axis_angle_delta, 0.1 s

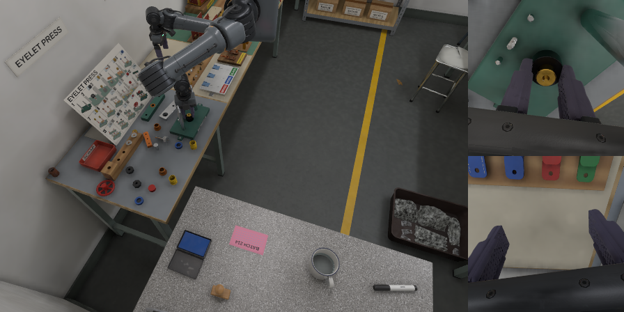R 516 -138 935, 0 0 -100, 0 100 0, 94. L 305 232 855, 0 0 -100, -96 -29 0, 32. Base. Camera -76 1171 1919, 10 -55 -83, -99 -12 -4

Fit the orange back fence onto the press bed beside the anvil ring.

right position: 0.0 0.0 0.0
left position: 0.0 0.0 1.0
base: 0.0 0.0 0.0
